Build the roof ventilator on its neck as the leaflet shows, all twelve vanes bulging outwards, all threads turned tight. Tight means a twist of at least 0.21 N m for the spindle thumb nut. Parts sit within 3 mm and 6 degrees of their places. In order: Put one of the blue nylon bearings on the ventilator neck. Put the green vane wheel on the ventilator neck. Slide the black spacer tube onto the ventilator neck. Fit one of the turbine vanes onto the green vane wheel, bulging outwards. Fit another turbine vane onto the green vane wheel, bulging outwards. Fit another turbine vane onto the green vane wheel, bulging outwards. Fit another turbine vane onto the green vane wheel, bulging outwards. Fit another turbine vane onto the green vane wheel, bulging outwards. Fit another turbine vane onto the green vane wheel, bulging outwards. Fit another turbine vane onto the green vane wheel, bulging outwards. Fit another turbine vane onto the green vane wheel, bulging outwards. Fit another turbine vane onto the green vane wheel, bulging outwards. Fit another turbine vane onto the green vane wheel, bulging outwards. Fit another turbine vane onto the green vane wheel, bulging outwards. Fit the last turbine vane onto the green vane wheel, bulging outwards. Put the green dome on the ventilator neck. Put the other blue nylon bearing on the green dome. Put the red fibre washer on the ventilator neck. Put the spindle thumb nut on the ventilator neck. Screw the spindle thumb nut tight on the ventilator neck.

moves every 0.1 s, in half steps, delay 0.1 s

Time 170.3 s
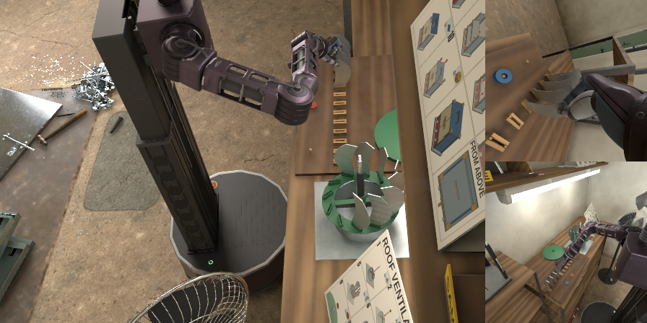C551 R521810580549587495510500599000t513534604i514544606m505537556r492534550l482533546e489759495

R499490503
R499472503
R499456492
R497448471500502500500
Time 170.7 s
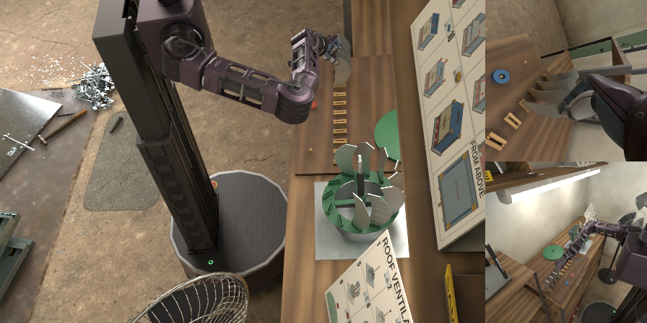C551 R522807580549587495510500599000t513534604i514544606m505537555r492535549l482533544e489758495

R495442442503506501500
R492434413503510503500
R491428394503512503500e442442406
R491424383501512504500e428438401
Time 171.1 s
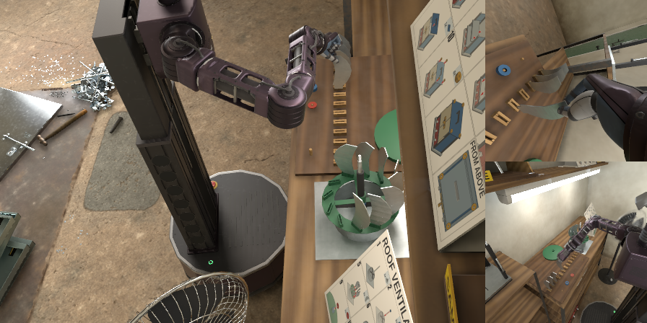C551 R521795568548588494514499599000t513534604i514544606m505537555r492535549l482533544e485751485

R490424380501516504500e416444406
R487430377503520503500e405456410
R483440374503526501500
R482446370502532499500
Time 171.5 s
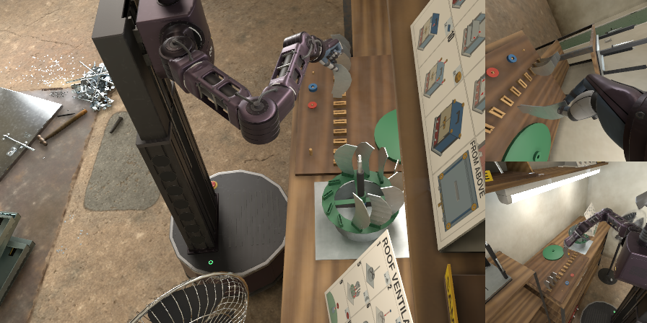C551 R519782544546588491525497597000t513534604i514544606m505537555r492535549l482533544e470741467

R479454367500538500500
R479460367500544500500
R477466368500546500500
R475470368499548498500
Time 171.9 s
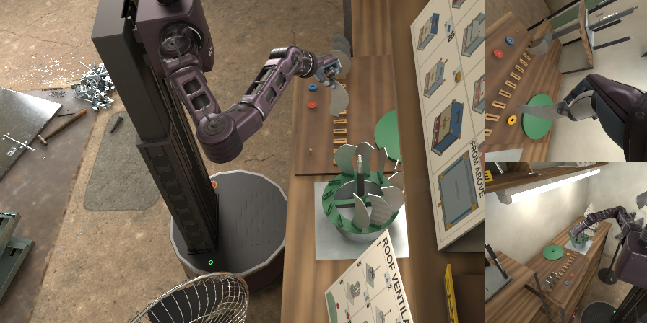C551 R515773518542588481549496587000t513534604i514544606m505537555r492535549l482533544e448738455

R476476376499548498500
R479480390499544498500
R481484400499540498500
R483486406497538499500e438512494
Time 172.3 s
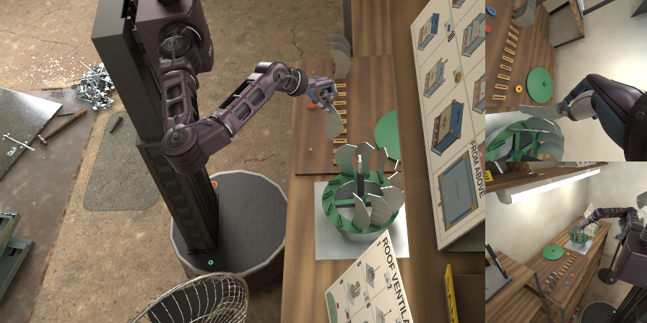C551 R510769494536588469572494569000t513534604i514544606m505537555r492535549l482533544e429738450

R481490400497542499500e441514497
R480490388499548496500e442514501
R479492373499554496500
R480498364499556496500
